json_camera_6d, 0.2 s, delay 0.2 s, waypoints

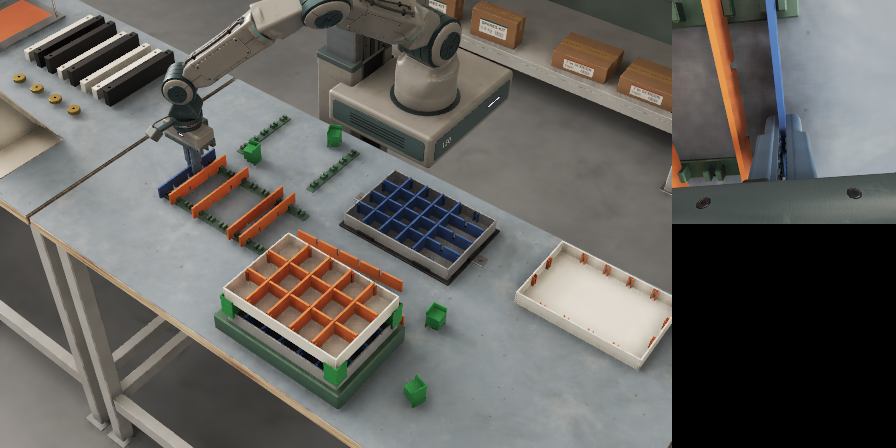R -314 -127 2029, 1 72 69, -78 -43 46, 3. Base. Camera 1345, 0 -72 -70
{"arm": {"position": [-0.314, -0.127, 2.029], "rotation": [-0.624, 0.549, -0.555, -0.781, -0.425, 0.457], "gripper": 0.003}, "base": [0.000, 0.000, 0.000]}

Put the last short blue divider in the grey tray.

{"arm": {"position": [-0.315, -0.138, 2.018], "rotation": [-0.625, 0.544, -0.561, -0.781, -0.433, 0.450], "gripper": 0.000}, "base": [-0.001, 0.000, 0.000]}
